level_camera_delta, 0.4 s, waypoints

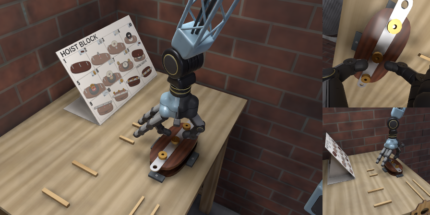R 60 613 619, 0 100 1, -99 0 17, 34, tips 0 -30 158, 30 125 157, 0 28 160, -30 124 157. Camera 688, 1 63 78, 100 -2 0

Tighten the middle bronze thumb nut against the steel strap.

R496500494500491500499t500500500i500500500m500500500r500500500
